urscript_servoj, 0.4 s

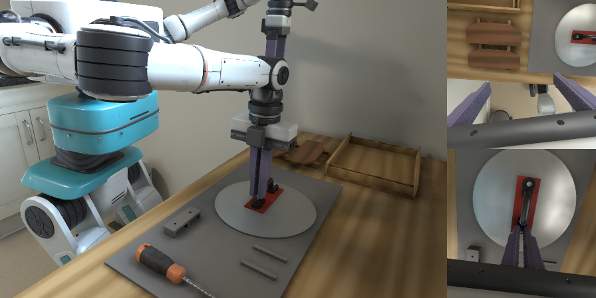R joints 91 20 -97 88 -89 83 -11, 481 -59 73, 0 0 -100, 98 -20 0, 8. L joints 126 51 -105 101 114 -98 49, 431 256 275, 0 0 -100, 0 -100 0, 128. Torso joints 320. Base. Camera 600 -634 416, -31 87 -39, 94 35 3
servoj([1.5907, 0.3442, -1.6994, 1.5276, -1.5494, 1.4485, -0.1844]) # right
rq_move(239) # right
servoj([2.1932, 0.8859, -1.8393, 1.7701, 1.9925, -1.7137, 0.8618]) # left
rq_move(0) # left
set_torso([0.320])
set_base([0.000, 0.000, 0.0000])

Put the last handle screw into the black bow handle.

servoj([1.5633, 0.3401, -1.7152, 1.5203, -1.5742, 1.4224, -0.1843]) # right
rq_move(255) # right
set_base([0.000, 0.000, 0.0001])
